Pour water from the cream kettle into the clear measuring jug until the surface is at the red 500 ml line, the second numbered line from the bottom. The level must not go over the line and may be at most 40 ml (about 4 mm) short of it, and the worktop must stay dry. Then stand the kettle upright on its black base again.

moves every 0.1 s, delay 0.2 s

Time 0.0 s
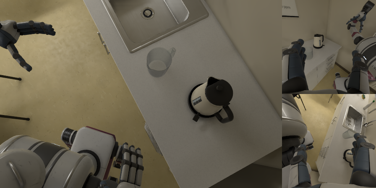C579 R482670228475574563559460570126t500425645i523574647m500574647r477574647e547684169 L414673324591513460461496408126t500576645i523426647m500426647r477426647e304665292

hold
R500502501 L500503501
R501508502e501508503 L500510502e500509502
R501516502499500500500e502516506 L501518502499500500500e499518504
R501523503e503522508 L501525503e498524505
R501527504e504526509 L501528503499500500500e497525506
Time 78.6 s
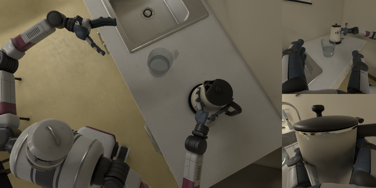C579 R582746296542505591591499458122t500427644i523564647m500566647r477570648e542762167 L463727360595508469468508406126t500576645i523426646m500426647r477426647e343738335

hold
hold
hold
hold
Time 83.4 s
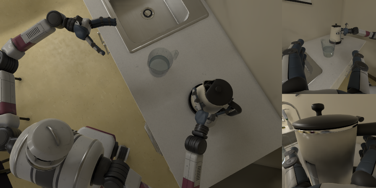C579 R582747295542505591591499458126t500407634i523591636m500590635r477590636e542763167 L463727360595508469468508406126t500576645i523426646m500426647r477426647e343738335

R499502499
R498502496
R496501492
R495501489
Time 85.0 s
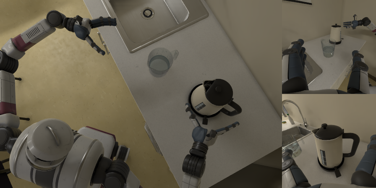C579 R573728275541523588591500458126t500398625i523603629m500603629r477602629e534753154 L463727360595508469468508406126t500576645i523426646m500426647r477426647e343738335

R496470490494500503500
R497476492494500503500
R498481495495500502500
R498487497497500501500
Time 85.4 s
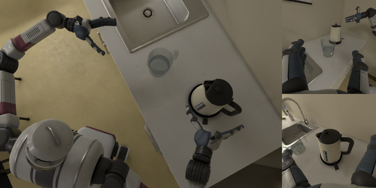C579 R570715270539533586591501458126t500398625i523603629m500603629r477602628e541749161 L463727360595508469468508406126t500576645i523426646m500426647r477426647e343738335

R499491497
R500496498499500500500
R500499500
hold
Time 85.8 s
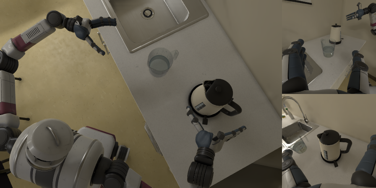C579 R570710269539537584591500458126t500398625i523603629m500603629r477602628e545746165 L463727360595508469468508406126t500576645i523426646m500426647r477426647e343738335

R500500500
hold
hold
hold
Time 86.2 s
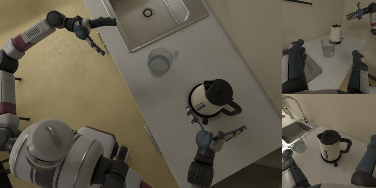C579 R570710269539538584591500458126t500398625i523603629m500603629r477602628e545746165 L463727360595508469468508406126t500576645i523426646m500426647r477426647e343738335

hold
R501501500
R502501501
hold
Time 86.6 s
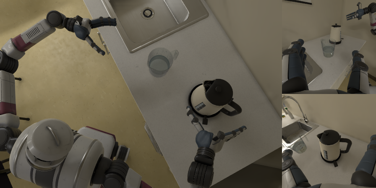C579 R570710269539538584591500458126t500398625i523603629m500603629r477602628e545746165 L463727360595508469468508406126t500576645i523426646m500426647r477426647e343738335

hold
hold
hold
hold
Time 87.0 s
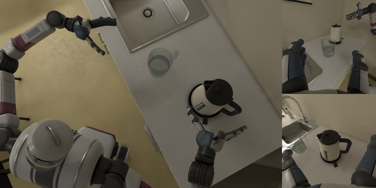C579 R570710269539538584591500458126t500398625i523603629m500603629r477602628e545746165 L463727360595508469468508406126t500576645i523426646m500426647r477426647e343738335

hold
hold
hold
hold
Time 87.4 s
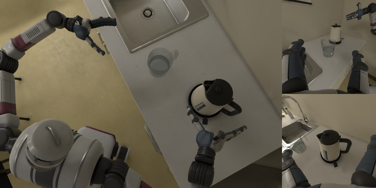C579 R570710269539538584591500458126t500398625i523603629m500603629r477602628e545746165 L463727360595508469468508406126t500576645i523426646m500426647r477426647e343738335

hold
hold
hold
hold
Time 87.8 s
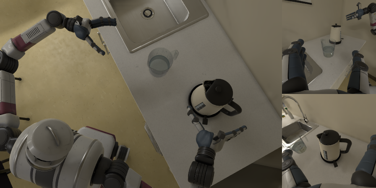C579 R570710269539538584591500458126t500398625i523603629m500603629r477602628e545746165 L463727360595508469468508406126t500576645i523426646m500426647r477426647e343738335

hold
hold
hold
hold
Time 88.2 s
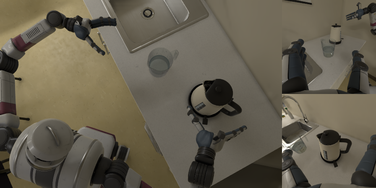C579 R570710269539538584591500458126t500398625i523603629m500603629r477602628e545746165 L463727360595508469468508406126t500576645i523426646m500426647r477426647e343738335

done
